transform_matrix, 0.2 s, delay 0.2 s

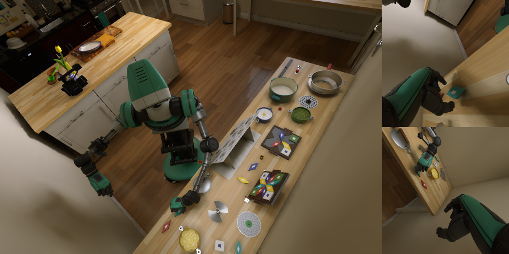R 542 -307 316, 37 -26 -89, 57 82 0, 28, tips 15 17 125, 15 77 126, 6 44 74, -10 40 66, -21 39 59. L 627 20 39, 41 -22 -88, 46 89 0, 31, tips 15 -15 124, 15 -79 125, 6 -43 74, -10 -40 66, -21 -39 60. Base. Camera 857 310 1260, -56 -10 -82, 9 98 -19
right matrix: -0.729 0.574 0.373 0.542 0.513 0.819 -0.257 -0.307 -0.453 0.004 -0.891 0.316; gripper: 0.028; thumb: 0.015 0.017 0.125; index: 0.015 0.077 0.126; middle: 0.006 0.044 0.074; ring: -0.010 0.040 0.066; little: -0.021 0.039 0.059
left matrix: -0.788 0.456 0.414 0.627 0.402 0.890 -0.216 0.020 -0.467 -0.004 -0.884 0.039; gripper: 0.031; thumb: 0.015 -0.015 0.124; index: 0.015 -0.079 0.125; middle: 0.006 -0.043 0.074; ring: -0.010 -0.040 0.066; little: -0.021 -0.039 0.060
base: 0.000 0.000 0.000

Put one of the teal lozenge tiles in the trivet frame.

left matrix: -0.786 0.456 0.417 0.628 0.401 0.890 -0.217 0.021 -0.471 -0.004 -0.882 0.033
